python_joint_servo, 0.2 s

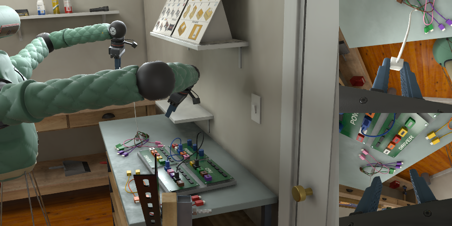R joints 101 33 -105 97 -51 64 94, 754 17 274, -27 47 -84, -69 -70 -17, 49. L joints 125 71 -109 120 -81 108 20, 609 445 421, -4 23 -97, -46 -87 -19, 19. Torso joints 777. Base. Camera 261 -1561 745, 28 92 -28, 95 -31 -5
right.servo_j([1.770, 0.571, -1.827, 1.692, -0.890, 1.125, 1.646])
right.gripper.move(0.049)
left.servo_j([2.189, 1.234, -1.906, 2.097, -1.409, 1.886, 0.349])
left.gripper.move(0.019)
torso.move(0.777)
base.move(0.000, 0.000, 0.000)

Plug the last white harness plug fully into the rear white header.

left.servo_j([2.177, 1.274, -1.904, 2.076, -1.447, 1.894, 0.289])
left.gripper.move(0.000)
